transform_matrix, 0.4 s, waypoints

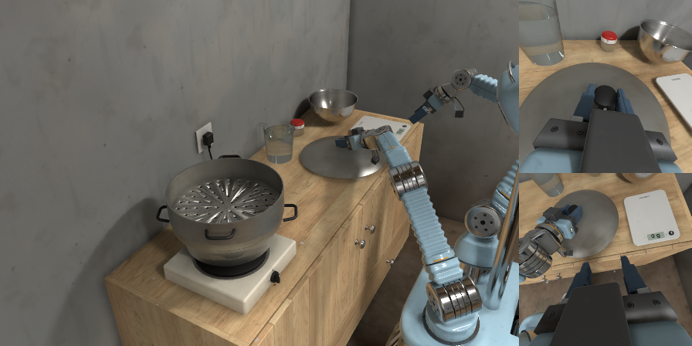R 378 -403 913, 64 0 -77, -1 -100 -1, 56. L 620 -307 796, 84 -35 -42, -38 -92 0, 39. Camera -56 1297 1735, 47 -71 -53, -85 -53 -5
right matrix: 0.766 -0.008 0.643 0.378 -0.010 -1.000 -0.001 -0.403 0.643 -0.006 -0.766 0.913; gripper: 0.056
left matrix: 0.388 -0.381 0.839 0.620 -0.160 -0.924 -0.346 -0.307 0.908 -0.001 -0.420 0.796; gripper: 0.039

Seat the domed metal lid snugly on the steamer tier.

right matrix: 0.766 -0.008 0.643 0.378 -0.010 -1.000 -0.001 -0.403 0.643 -0.005 -0.766 0.913
left matrix: 0.386 -0.381 0.840 0.613 -0.165 -0.925 -0.344 -0.304 0.908 -0.006 -0.420 0.816; gripper: 0.029
